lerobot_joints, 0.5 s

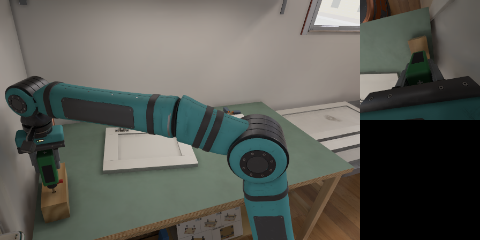R joints -50 15 78 0 87 54, 543 576 998, 1 0 -100, 6 100 0, 42. Base. Camera -115 524 1512, 75 -43 -50, -45 -89 8
{"j1.pos": -50.2, "j2.pos": 14.8, "j3.pos": 77.6, "j4.pos": -0.4, "j5.pos": 87.0, "j6.pos": 53.5, "grip.pos": 38, "forward.pos": 0.0, "left.pos": 0.0, "turn_left.pos": 0.0}

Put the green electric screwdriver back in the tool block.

{"j1.pos": -50.2, "j2.pos": 14.9, "j3.pos": 77.5, "j4.pos": -0.4, "j5.pos": 87.1, "j6.pos": 53.5, "grip.pos": 58, "forward.pos": 0.0, "left.pos": -0.1, "turn_left.pos": 0.0}
